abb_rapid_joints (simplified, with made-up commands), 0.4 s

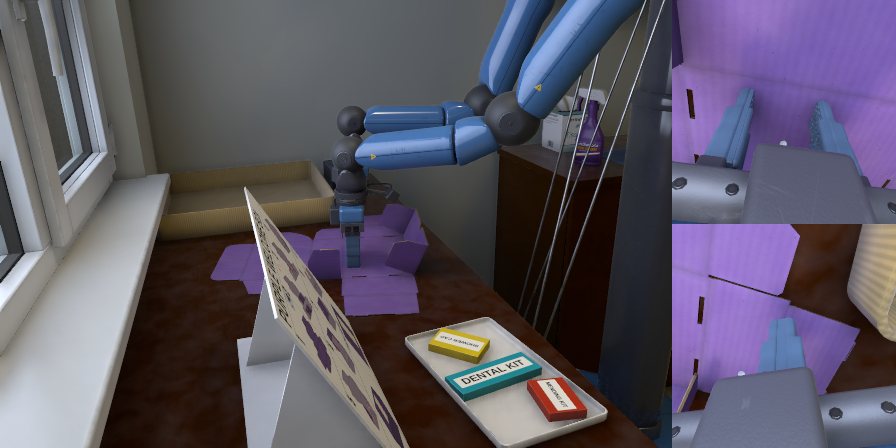R joints -3 15 78 2 -89 -21, 544 -180 43, 7 4 -100, 42 -91 -1, 0. L joints -21 26 57 0 -83 18, 550 36 15, 1 0 -100, -5 -100 0, 50. Torso joints 718. Base. Camera 596 1161 503, -1 -94 -34, -100 3 -5
T_ROB_R: MoveAbsJ [-3.3,15.3,78.2,2.0,-89.4,-21.4], v10, fine, tool0;
T_ROB_R: g_MoveTo 0.0;
T_ROB_L: MoveAbsJ [-20.9,26.0,57.1,-0.2,-82.6,17.9], v10, fine, tool0;
T_ROB_L: g_MoveTo 50.3;
Set_torso [718.1];
Set_base [0.0,0.0,0.0];

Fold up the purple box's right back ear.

T_ROB_R: MoveAbsJ [-2.9,25.9,61.6,0.2,-86.9,5.7], v200, fine, tool0;
T_ROB_L: MoveAbsJ [-21.0,26.1,55.4,-0.1,-80.7,17.8], v20, fine, tool0;
Set_base [-0.1,0.0,0.0];
